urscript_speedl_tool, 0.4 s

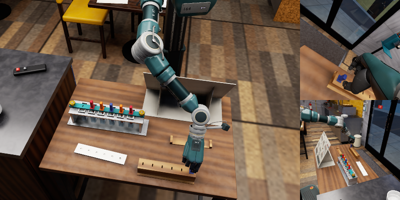R 216 983 516, -1 100 0, -16 0 -99, 22, tips 15 21 124, 15 73 125, 7 43 74, -10 41 66, -22 40 59. Base. Camera 1099, 3 75 66, 100 -4 0

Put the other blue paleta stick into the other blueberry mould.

speedl(in_tool([-0.001, -0.002, 0.064, 0.00, 0.00, -0.02]), a=5)
rq_move(223)
set_thumb([0.001, 0.019, 0.002])
set_index([0.000, -0.019, 0.001])
set_middle([0.000, 0.000, 0.000])
set_ring([0.000, 0.000, 0.000])
set_little([0.000, 0.000, 0.000])
set_base([0.000, 0.000, 0.000])
